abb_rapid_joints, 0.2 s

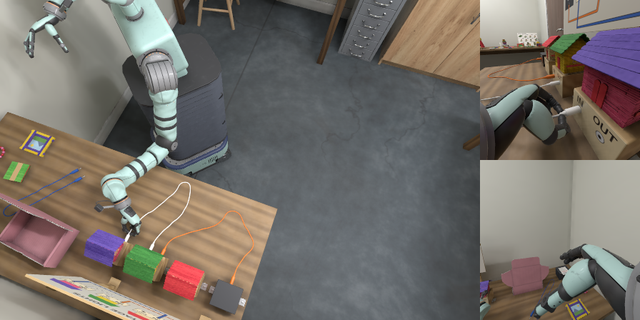R joints 131 58 -71 137 -142 78 -58, 354 68 443, 20 75 -63, 96 -4 26, 81, tips 13 -10 103, 18 89 104, 3 90 105. L joints 19 15 33 97 -9 -100 144, 417 617 31, 51 48 -72, 67 -74 -2, 0, tips 14 -31 90, 16 -43 91, 6 -38 53. Torso joints 223. Base. Camera 133 969 1210, -18 -34 -92, -89 46 0
T_ROB_R: MoveAbsJ [131.2,57.9,-71.4,136.8,-142.3,78.3,-58.4], vmax, fine, tool0;
T_ROB_R: g_MoveTo 80.6;
T_ROB_R: Set_thumb [12.6,-10.3,103.3];
T_ROB_R: Set_index [17.8,89.0,104.3];
T_ROB_R: Set_middle [3.4,89.6,105.3];
T_ROB_L: MoveAbsJ [19.2,15.4,33.3,97.3,-9.0,-100.3,143.6], vmax, fine, tool0;
T_ROB_L: g_MoveTo 0.0;
T_ROB_L: Set_thumb [14.0,-30.7,89.8];
T_ROB_L: Set_index [16.0,-43.4,91.3];
T_ROB_L: Set_middle [5.5,-37.8,53.0];
Set_torso [223.4];
Set_base [0.0,0.0,0.0];

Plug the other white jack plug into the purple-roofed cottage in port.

T_ROB_R: MoveAbsJ [131.1,57.8,-71.4,136.8,-142.4,78.3,-58.4], vmax, fine, tool0;
T_ROB_L: MoveAbsJ [19.4,15.6,33.3,97.0,-8.9,-100.2,143.6], vmax, fine, tool0;
T_ROB_L: Set_thumb [14.5,-28.7,89.8];
T_ROB_L: Set_index [15.1,-49.0,89.8];
T_ROB_L: Set_middle [5.5,-36.2,58.5];
Set_base [-0.2,-0.1,0.0];
